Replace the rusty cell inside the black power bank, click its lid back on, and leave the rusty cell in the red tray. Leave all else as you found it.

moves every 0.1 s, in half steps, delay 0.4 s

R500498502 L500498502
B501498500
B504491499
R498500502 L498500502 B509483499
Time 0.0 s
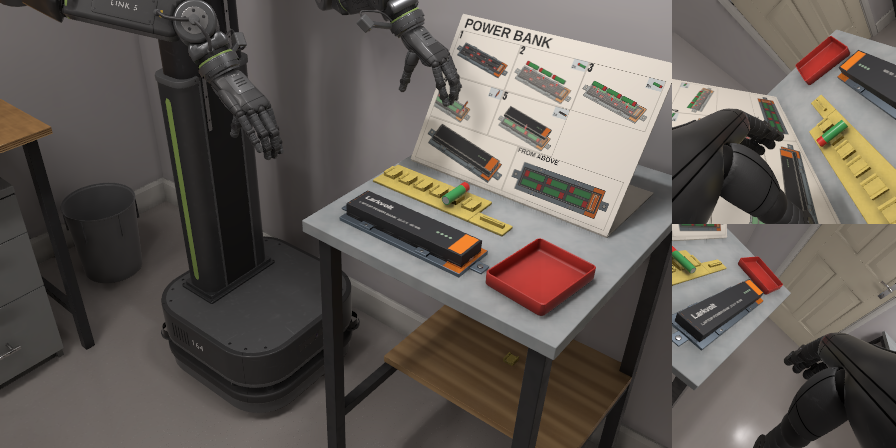C534 R465636511500600500576500435081t513490603i518589604m503590605r489590602l476588586e376570533 L540636555500600500424500565081t513510603i518411604m503410605r489410602l476412586e500610641

B514474498
B518466498
B522458497
B525453497
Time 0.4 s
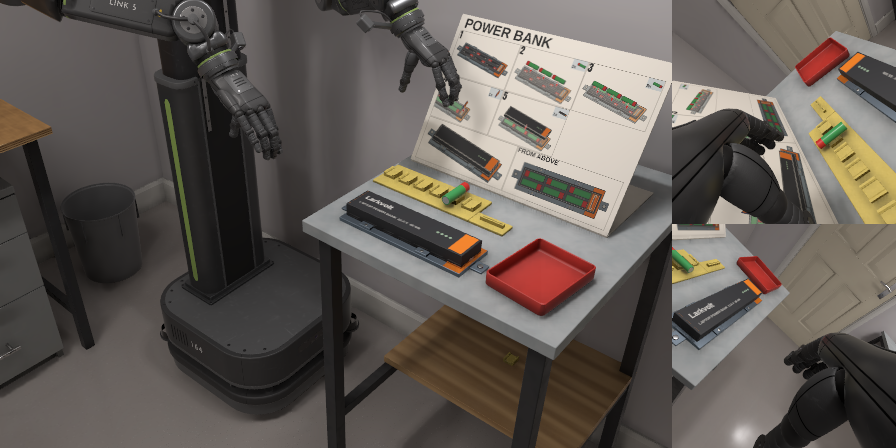C534 R465635509500600500576500434081t513490603i518589604m503590605r489590602l476588586e375570531 L539636553500600500425500566081t513510603i518411604m503410605r489410602l476412586e500610639

B527448497
B529444496
B530441496
B531440496
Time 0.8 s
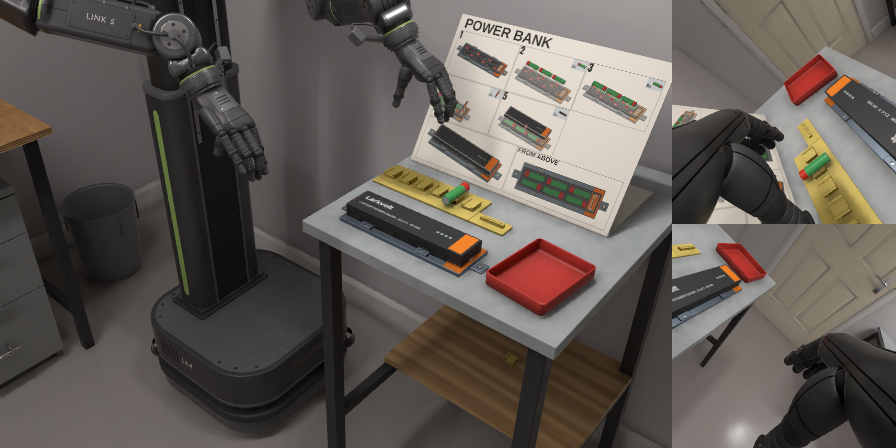C534 R460636491500600500575500434081t513490603i518589604m503590605r489590602l476588586e371570516 L534636535500600500425500566081t513510603i518411604m503410605r489410602l476412586e496610623

B531440496
B530442496
B529445497
B527449497
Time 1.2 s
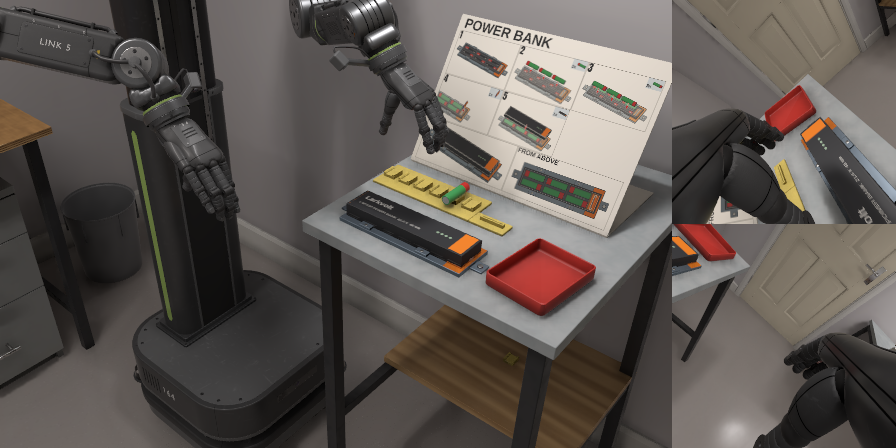C534 R452636464500600500574500433081t513490603i518589604m503590605r489590602l476588586e363570491 L526637507500600500426500567081t513510603i518411604m503410605r489410602l476412586e490610597

R501496506 B524454497
B520461497
B517468498
B513476498
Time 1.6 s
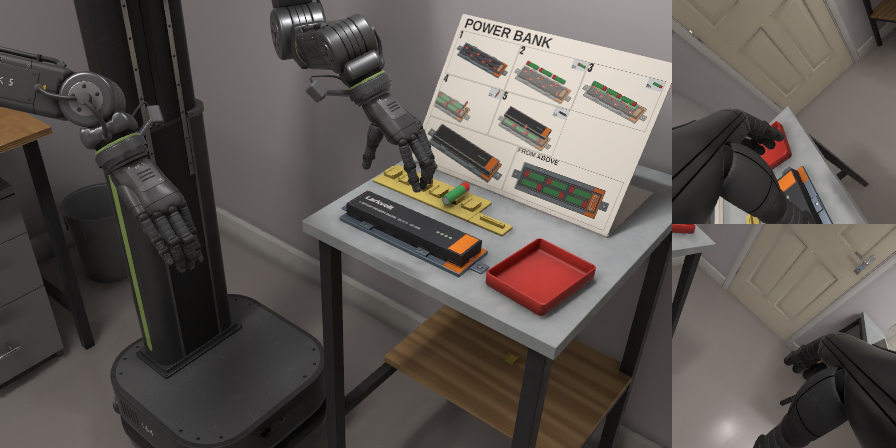C534 R443636437500600500574500432081t513490603i518589604m503590605r489590602l476588586e355570465 L518637479500600501426500568081t513510603i518411604m503410605r489410602l476412586e483610570

B508485499
B503493499
hold
hold
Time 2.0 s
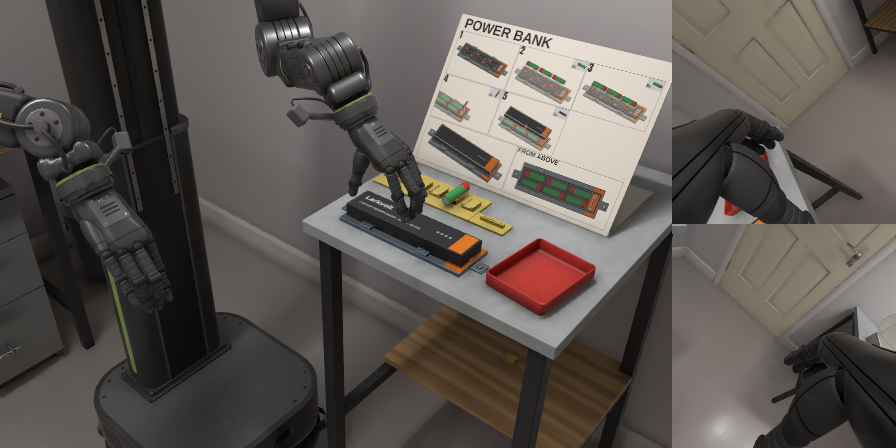C534 R437636419500600500573500432081t513490603i518589604m503590605r489590602l476588586e349570447 L513637461500600501427500568081t513510603i518411604m503410605r489410602l476412586e478610550

hold
hold
hold
hold
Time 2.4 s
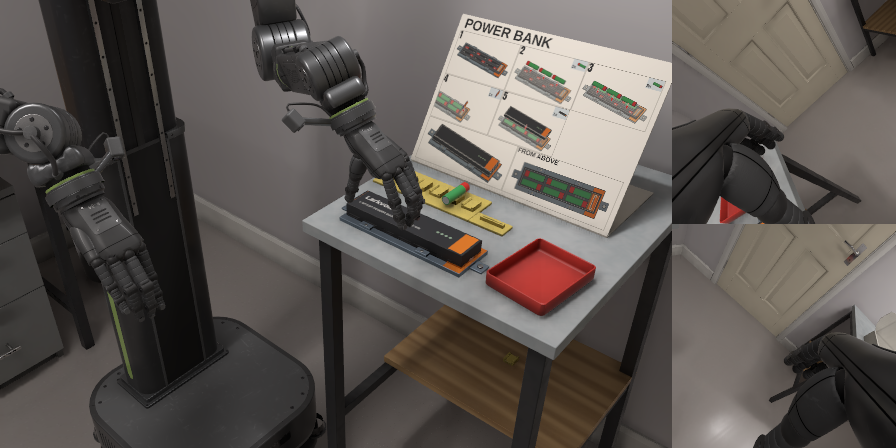C534 R436636417500600500573500432081t513490603i518589604m503590605r489590602l476588586e347570442 L512637458500600500427500568081t513510603i518411604m503410605r489410602l476412586e476610546

hold
hold
R501502504 L501502504
R500514502e500516500 L500514502e502514498
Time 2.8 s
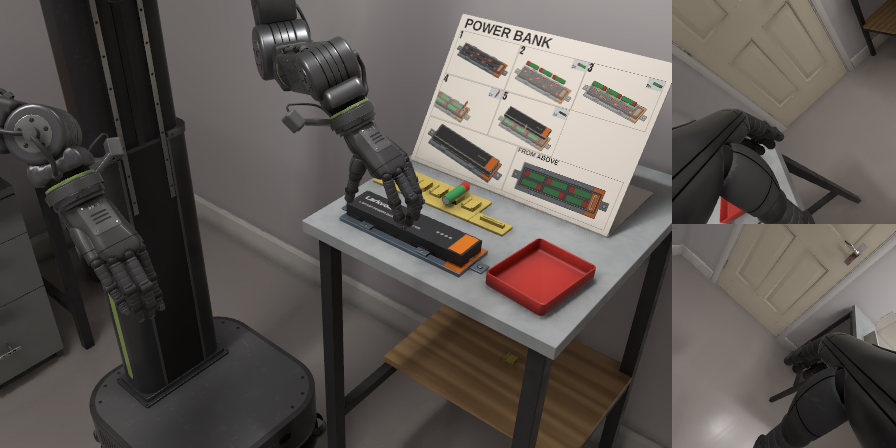C534 R436636417500600500573500432081t513490603i518589604m503590605r489590602l476588586e347570442 L512637458500600501427500568081t513510603i518411604m503410605r489410602l476412586e476610545

R500532502e500534500 L500532502e500532498
R498550502e500550500 L500550502e500548498
R498560502e502560502 L500562502e500554500
R500562502e502562502 L498562502e500554500
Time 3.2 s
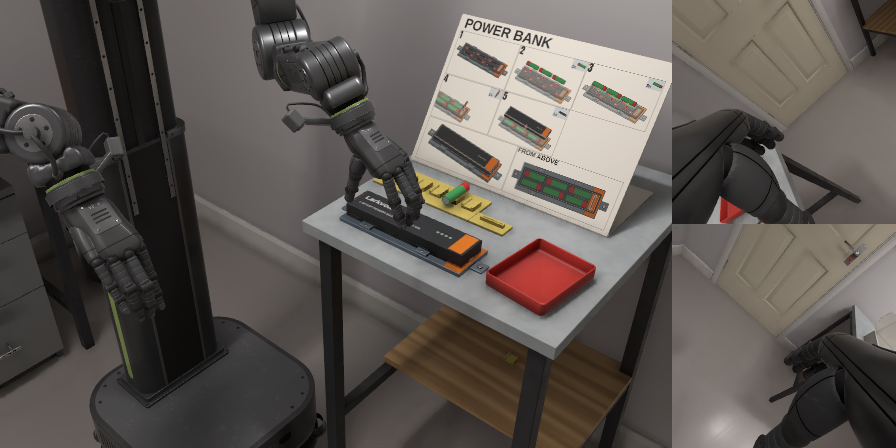C534 R436636417500600500573500432081t513490603i518589604m503590605r489590602l476588586e347570442 L512637458500600500427500568081t513510603i518411604m503410605r489410602l476412586e476610546

R500554502e502558500 L499556504e500554500
R501540504e499546496 L499540504e501552496
Re499528496
hold
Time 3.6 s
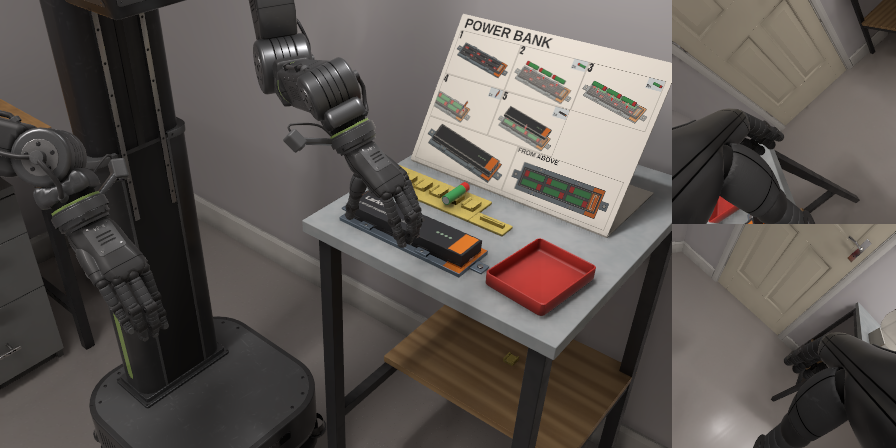C534 R436645417500600500573500432081t513490603i518589604m503590605r489590602l476588586e347577443 L512645458500600500427500568081t513510603i518411604m503410605r489410602l476412586e476617546

L500500502
hold
hold
hold
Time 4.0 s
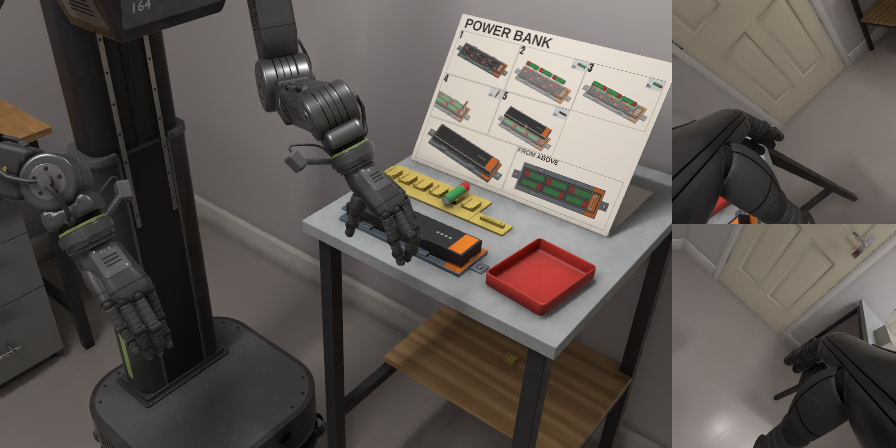C534 R436651417500600500573500432081t513490603i518589604m503590605r489590602l476588586e347585442 L512652458500600501427500568081t513510603i518411604m503410605r489410602l476412586e476625546

hold
Li499500500m500508500r500503501
Li497500500m500529494r500520500l501510505
Li496500500m501546476r501549484l504536503
Li496500500m502541464r502550462l506553484
Lm503522468r502532458l505542462
Ll502518465
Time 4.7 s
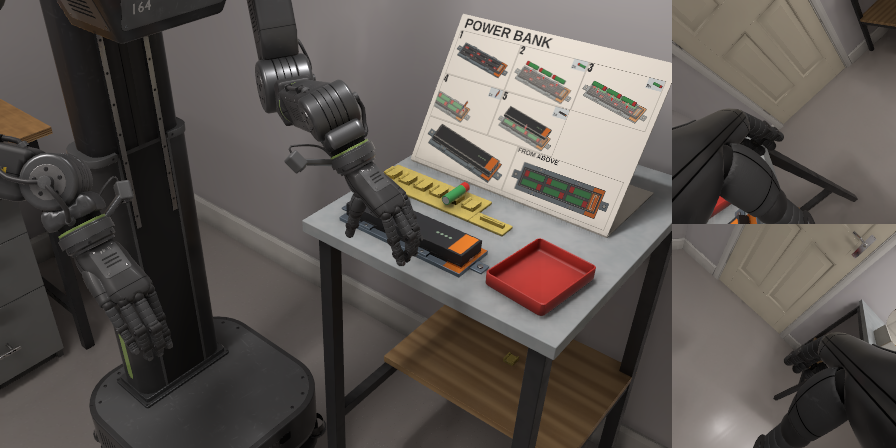C534 R436651417500600500573500432081t513490603i518589604m503590605r489590602l476588586e347585442 L512652458500600500427500568081t513510603i517411604m503416605r489412603l476412586e476626545

Lm500502494l500501481
Lm500501495l500498494
R505500507500498500500t500504501i500496501m500496500r500496500l500497502 L504498509498500500500t500497501i500504501r500499496l500499496
R522502522500490500500t500506502i500497501m500498500r500495500 L516500530495500505500t500492501i500509498e528506531
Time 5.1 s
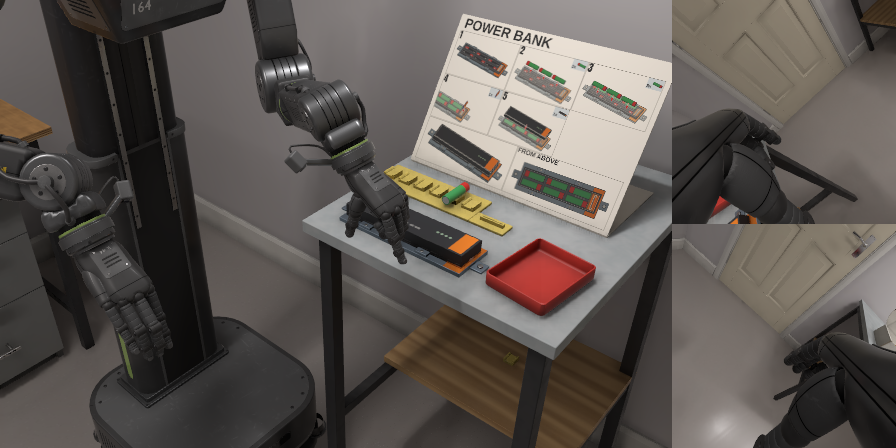C534 R436651417500600500573500432081t513490603i518589604m503590605r489590602l476588586e347585442 L512652458500600500427500568061t513511603i513412604m505462569r491467564l482468563e476626545

R544504541500478500500t500499500r500499500l500499500 L529502556491500508500t500489497i500511493e538512560
R567506563500468500500t500502500i500499500m500499500r500499500l500499501 L546502585486500513500t500493497i500506494e558514595
R586506578500458500500t500514502i500493501m500496500 L558502605481500518500t500496495i500501495e576508622
R596506588500454498500t500502501i500499500m500497500 L565504618479500520500t500497497i500500499e575500639
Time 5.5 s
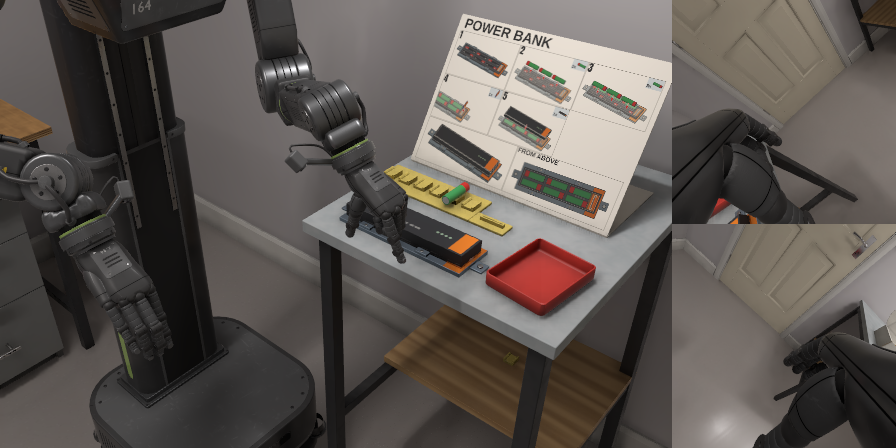C534 R437651417500600500573500432081t513492604i518587605m503588605r490587602l476586587e347585442 L512652459500600500427500569057t513509604i513416605m505464563r492466557l482467551e476626546

R600506591500452498500m500499500 L568504622479498520500t500493501i500507499m500500499r500500499l500500499e559492640
R601504593500450498500 L568504624479498520500t500499498i500500499m499500500r500501500l500501500
R601502593500450500500 L568502624479498520500t500500497r500501500
R601500593500450500500 L568504624477500521500m500500501r500500501
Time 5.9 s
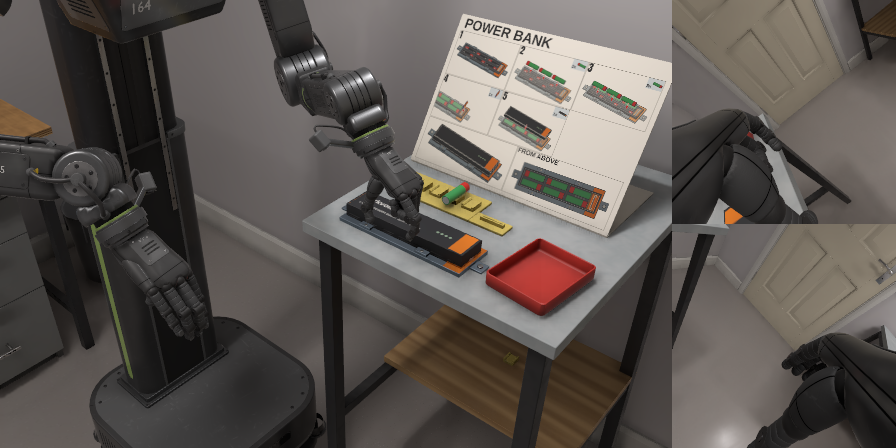C534 R447653427499600500585501447071t513500606i518582606m503585605r490586602l476584588e353592443 L519652472493599492427500568042t513499600i513424599m505464562r492466556l482467550e484628559

R600498591500450500500 L568504624477500521500r500499500
R603498593500450498500 L565504620479500520500
R601498593502450498500 L562502615481498520500
R601500593502452498500 L557502607483498517500
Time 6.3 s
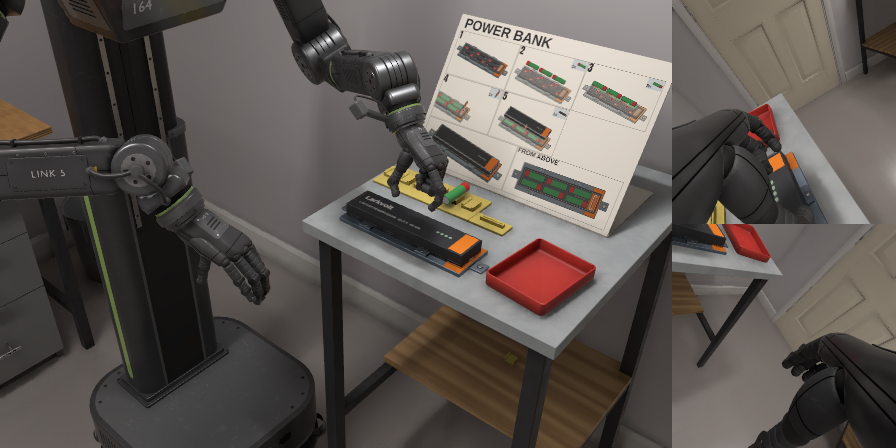C534 R464654442499600500596500472078t512494605i518584605m503585605r490585602l476584588e365603443 L530653491482596480426500568039t513496598i513425598m505464562r492467556l482468550e492626582

R600498591502452498500 L553502596483498515500
R600498589500452498500 L543502579486500513500
R600498589500450498500 L533500559490500510500
R598500589500450498500 L519500535
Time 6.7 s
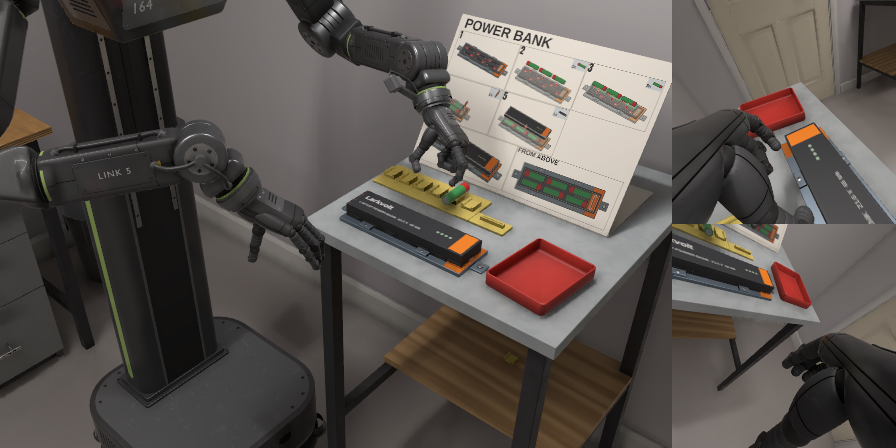C534 R481654457500600500600500501078t512494605i518584605m503585605r490585602l476584588e382610444 L540654511471590469426500568040t513496597i513425598m505464563r492466556l482468550e495620602

R598500589500452498500
R593504586502454500500
R588510581502456500500
R581518574502460498500
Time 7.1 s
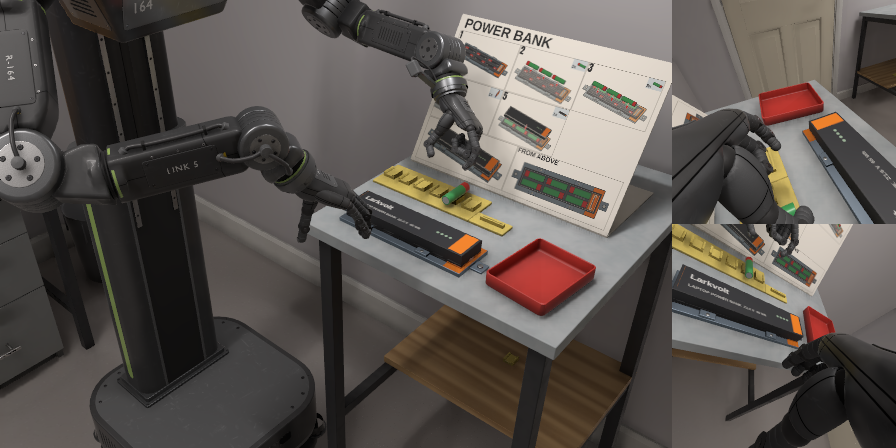C534 R498654472500600500596500529078t512494605i518584605m503585605r490585602l476584588e401612447 L547654523465585462426500568040t513496597i513425598m505464563r492466556l482468550e497613612

R576524569500462498500
R571530564500466498500
R562532560500470498500e588470559
R550530550502474498500e577466551
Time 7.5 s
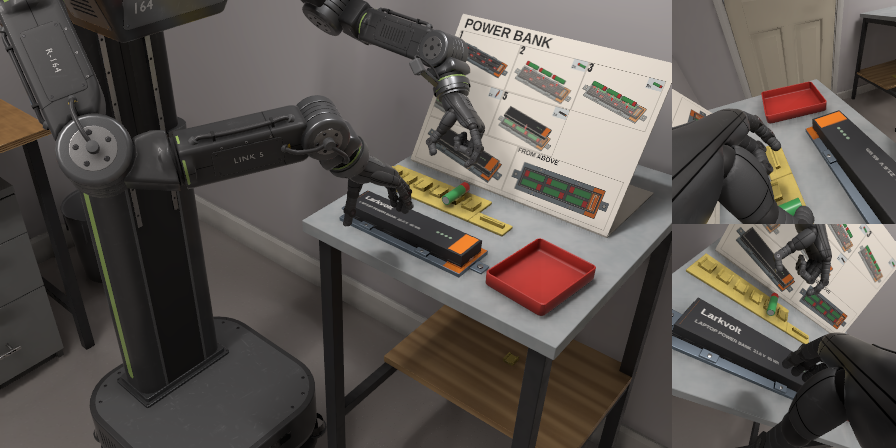C534 R512655485499600500586501551078t512494605i518584605m503585605r490585602l476584588e422611453 L548654524464585461426500568040t513496597i513425598m505464563r492466556l482468550e497612613

R537524536500482498500e562466539
R522514518500490498500e539478525
hold
R500500502
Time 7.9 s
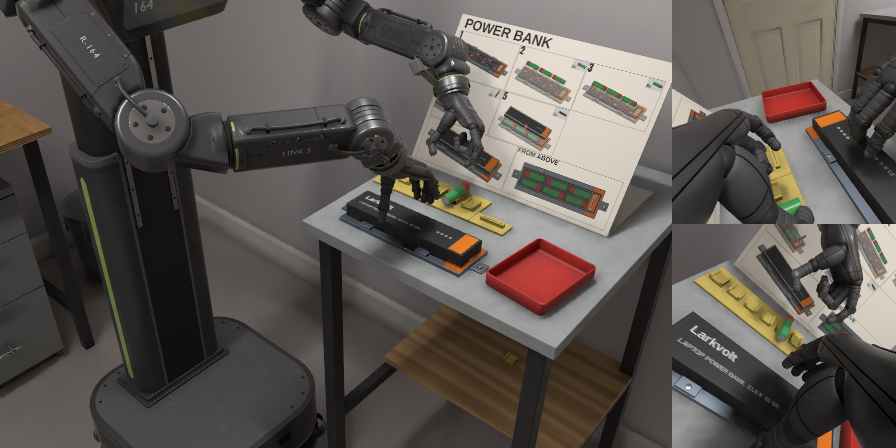C534 R526660498500600500572500569078t512494605i518584605m503585605r490585602l476584588e437607463 L548654524464585461426500567040t513496597i513425598m505464563r492466556l482468550e497612613

hold
hold
hold
hold
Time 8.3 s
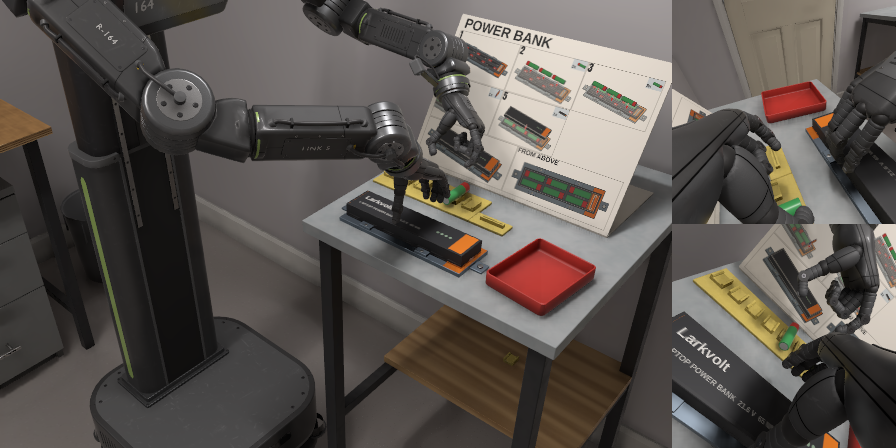C534 R530663501500600500568500574078t512494605i518584605m503585605r490585602l476584588e445603467 L548654524464585461426500568040t513496597i513425598m505464563r492466556l482468550e497612613

hold
R496498499 L496496501
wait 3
R496518501t500504500i500496500m500496500r500496500l500499501e507498507 L496498499
R494538503t500505500i500495500m500495500r500495500l500498501e510496512
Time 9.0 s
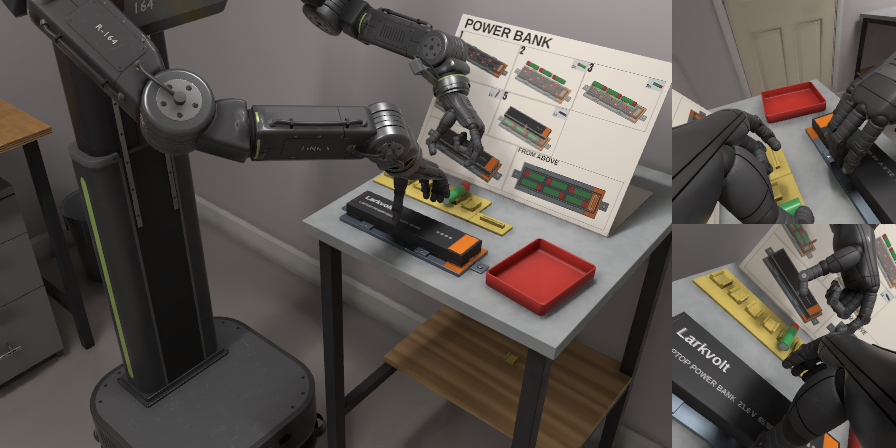C534 R530663501500600500568500574078t512494605i518584605m503585605r490585602l476584588e445603468 L548654524464585461426500568040t513496597i513425598m505464563r492466556l482468550e497612613

R494546501m500495500r500495500l500497501e515496514
R496542501t500504500i500496500m500495500r500495500l500496502e515494515
R498526498t500504500i500495500m500495500r500495500l500495502
R498512498500500500500t500504500m500495500r500495500l500495502
Rt500504500i500496500m500495500r500495500
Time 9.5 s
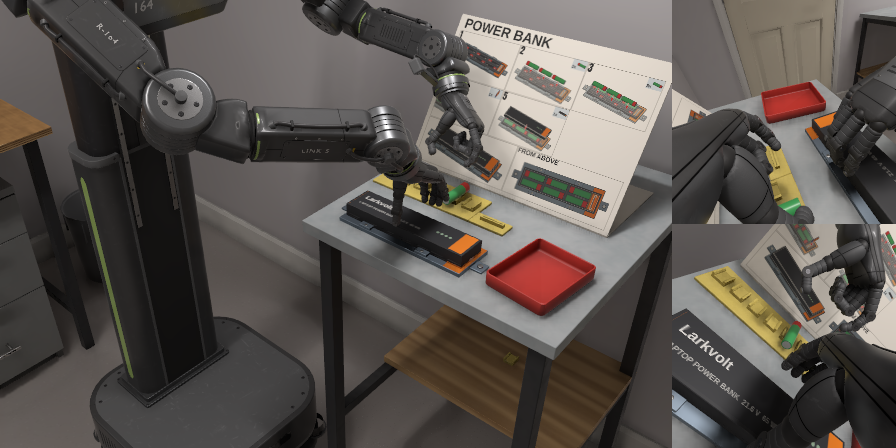C534 R530666501500600500568500574071t512497605i518581605m503582605r490582602l476583588e445603468 L547654524464585461426500568040t513496597i513425598m505464563r492466556l482468550e497612613

Rt500504500i500495500m500495500r500495500l500494501
Rt500504500m500499500r500495500
Rt500504500i500501500m500501500r500501500
Rt500506500i500497500m500498500r500499500l500499499
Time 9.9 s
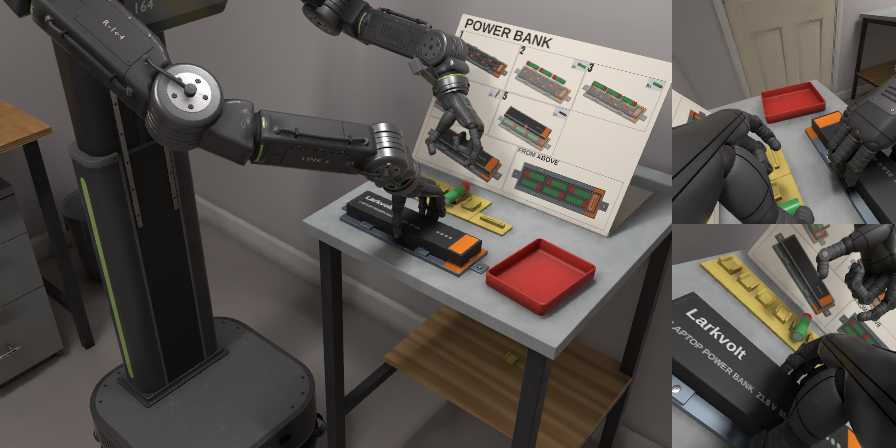C534 R530671502500600500568500574062t512501605i518576605m503576605r490577602l477577591e447602470 L547654524464585461426500568040t513496597i513425598m505464563r492466556l482468550e497612613

Rt501520498i500489499m500493499r500497500
Rt502533493i500480498m500489498r500495500
Rt503536491i499479497m500488498r500494500
Rt503537490i499477497m500486498l500499500
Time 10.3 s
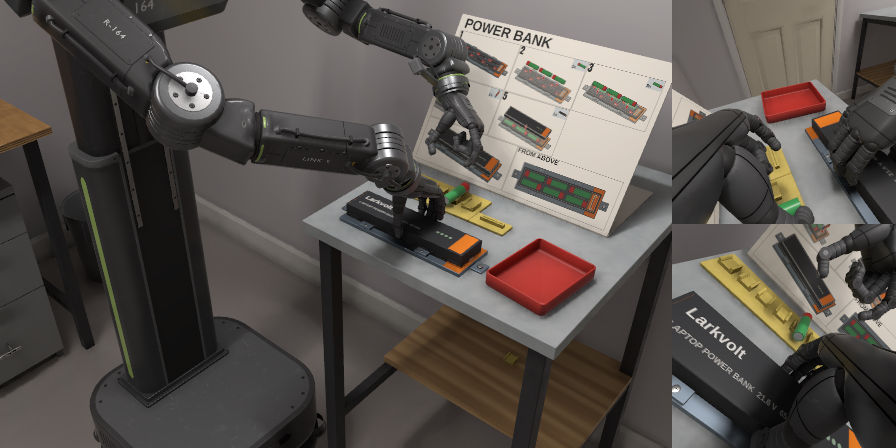C534 R530671501500600500568500574056t512505605i518573605m503574605r490573602l477570592e447602470 L548654524464585461426500568040t513496597i513425598m505464563r492466556l482468550e497612613

Rr500494500l500497500
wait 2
R498490500
R496480501e504490487
R498466500e503480473
R496448499e501474461
R481440487 L496498501
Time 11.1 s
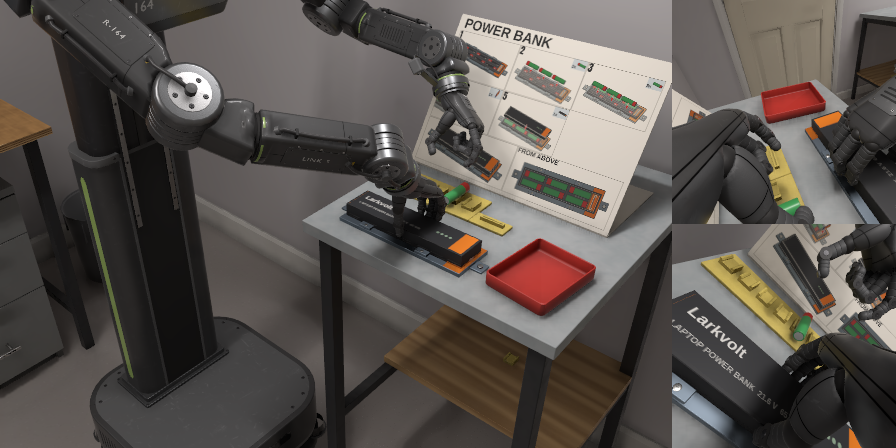C534 R529671501500600500567500574052t513508605i517572605m503573605r489573602l477567591e447602470 L547654524464585461426500568040t513496597i513425598m505464563r492466556l482468550e497612613

R468436469
R445450443
R424468421 L493500495
R407484406t500537490r501494499 L476502478
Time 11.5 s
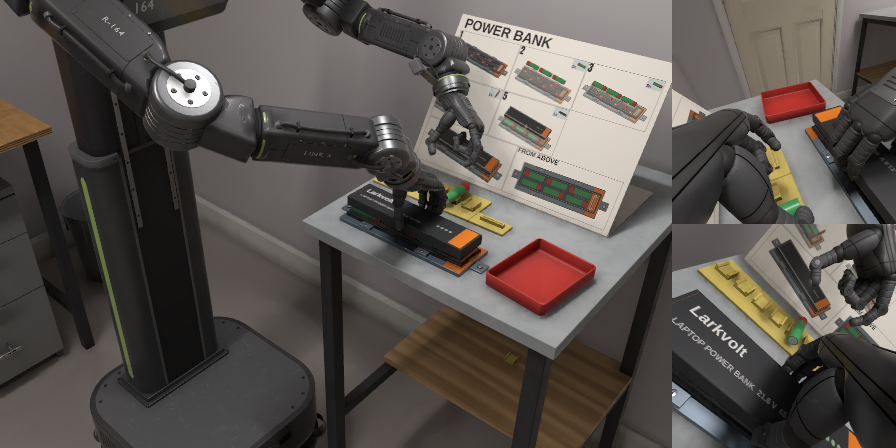C534 R530668501500600500567500574052t513508605i517572605m503572605r489572602l477567591e447600466 L548654524464585461426500568040t513496597i513425598m505464563r492466556l482468550e497612613

R402490400500502502500 L456504459
R407494406 L439510444e472532469
R417496416 L429514436498500500500
R435496435 L427520434
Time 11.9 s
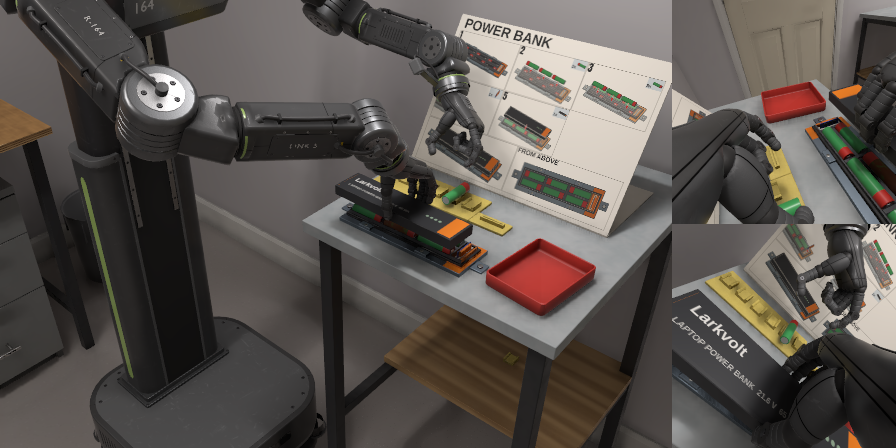C534 R524659496500600500568500574052t514508605i517572605m503572605r489572602l477567591e440597453 L548654524464585461426500568040t513496597i513425598m505464563r492466556l482468550e497612613

R455498454 L431524436
R473498475 L441524444
L453520456
L469512473
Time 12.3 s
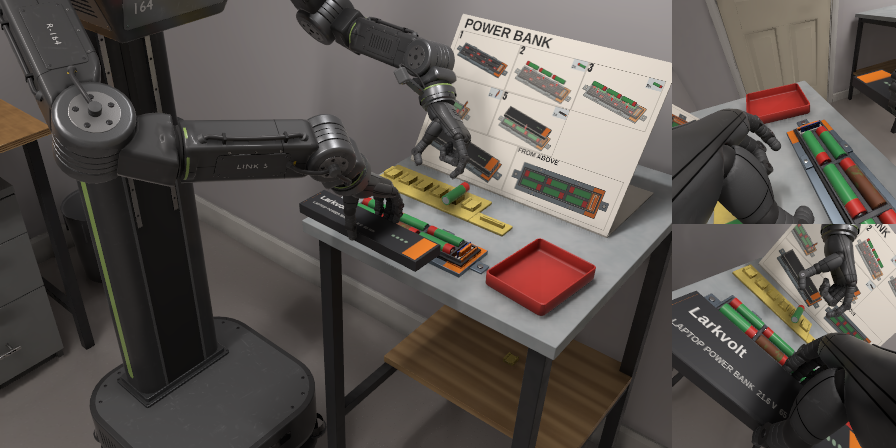C534 R509658480500600500568500573052t513508605i517572605m503572605r490572602l477567591e424597441 L541655518464585461426500568040t513496597i513425598m505464563r492466556l482468550e493617609

L483506487
hold
hold
hold
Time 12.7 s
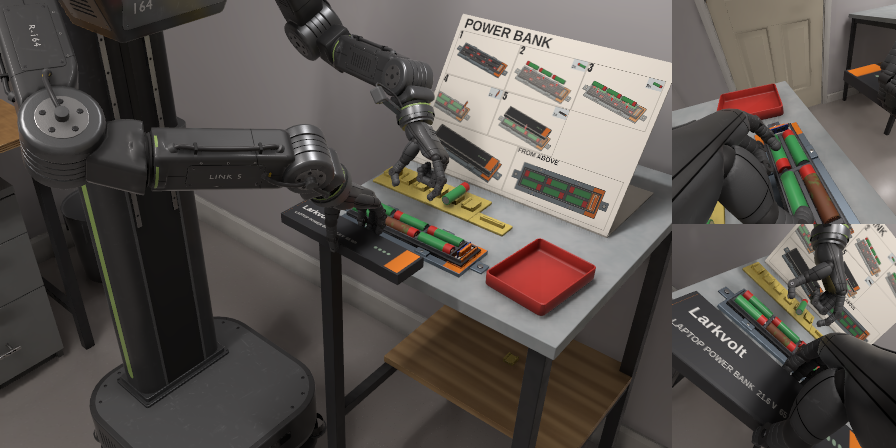C534 R502657472500600500568500573052t513508605i517572605m503572605r490572602l477567591e418596437 L529660506464585461426500568040t513496597i513425598m505464563r492466556l482468550e488622603

Rt499537490
hold
hold
L498500502
hold
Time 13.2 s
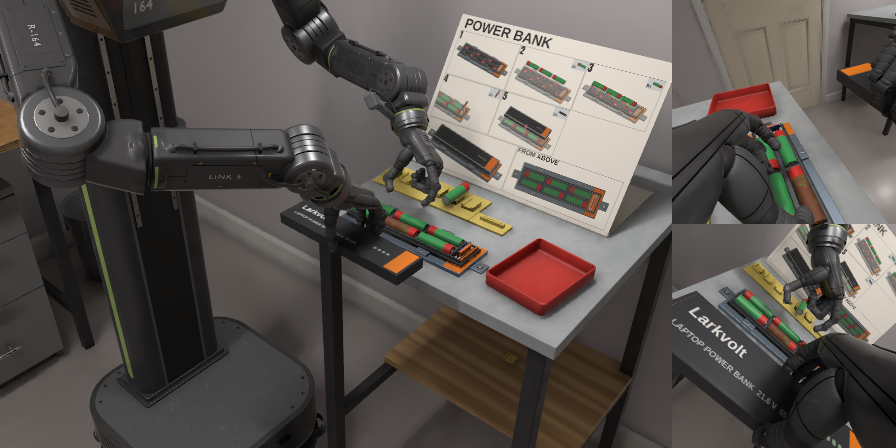C534 R502657472500600500568500573052t513508605i517572605m503572605r490572602l477567591e418596437 L527661505464584461426500568040t513496597i513425598m505464563r492466556l482468550e486623601

hold
hold
L492516489500500498500
L486534478
L484550479502502498500
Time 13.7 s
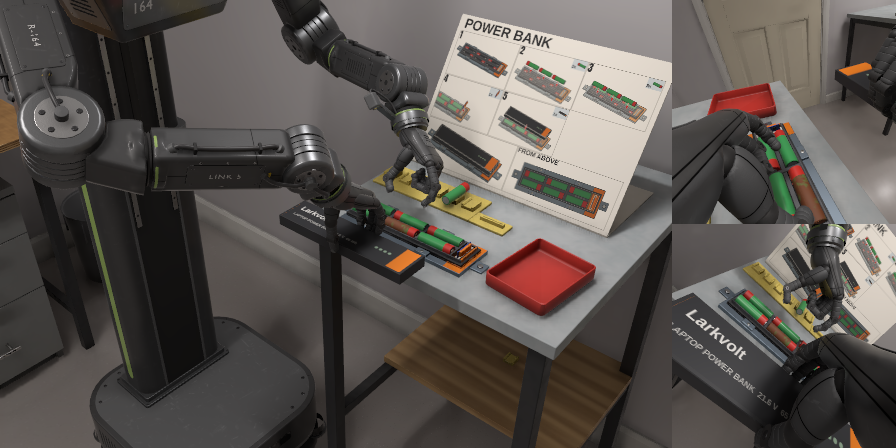C534 R502657472500600500568500573052t511508605i517572605m503572605r490573602l477567591e418596437 L527661505464584461426500568040t513496597i513425598m505464563r492466556l482468550e486623602

L487554484
Rt502537490 L493546493
L495536497
hold
hold
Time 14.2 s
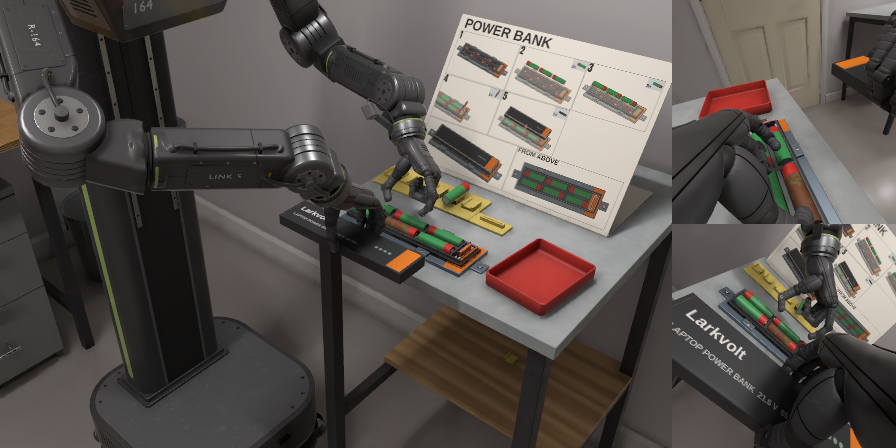C534 R502657472500600500568500573052t511508605i517572605m503572605r490573602l477567591e418596437 L526666502464585461427500568040t513496597i513425598m505464563r492466556l482468550e485624599

Lt499501500
Lt498501500
Lt498502501
Lt497502501i499499501
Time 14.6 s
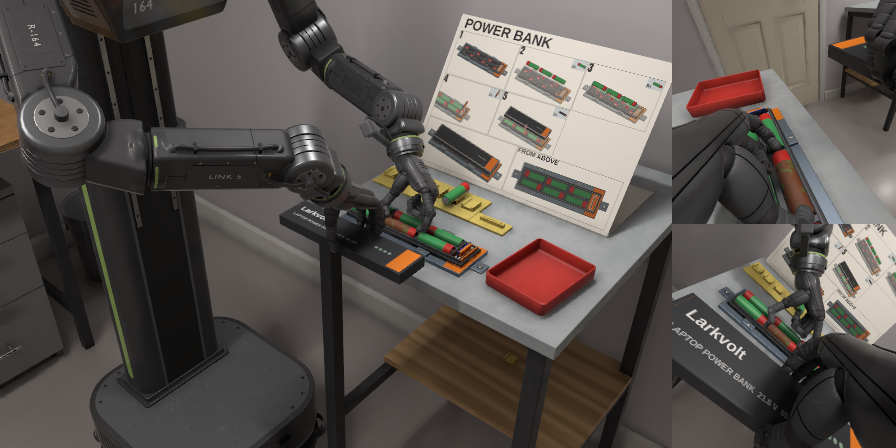C534 R502657472500600500568500573052t511508604i517572605m503572605r490573602l477567591e418596437 L526672501464585461427501568039t514496597i513425598m505464563r492466556l482468550e485625597

Lt498500500i499501500
Rt503537490r500494500 Lt499496500i500504500m500500499r500500499l501499499
Lt499494499i500506499m500500497r500500497l501499498
Lt499494500
